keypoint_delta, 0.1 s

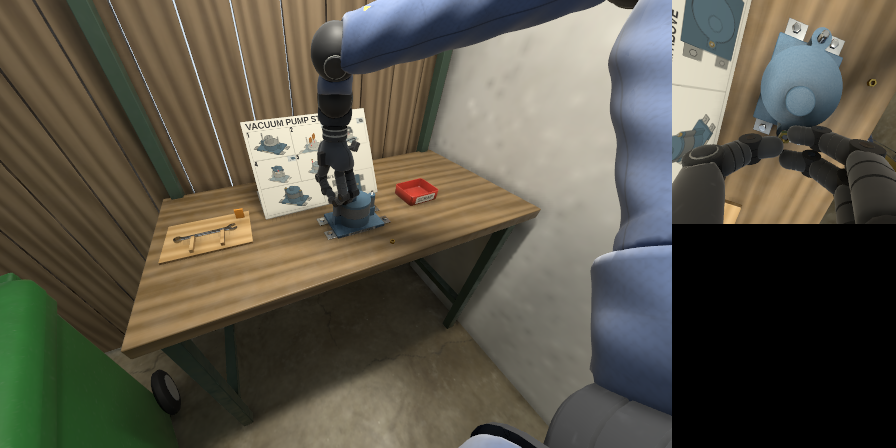R -6 376 567, -1 100 -1, 63 0 -78, 0, tips 0 -12 158, 15 13 160, -15 5 158. Base. Head -13 39. Camera 474, 0 63 77, 100 0 0

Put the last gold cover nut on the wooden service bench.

R500496500501501501501501500t500505498i500493497m500500500 B500500500
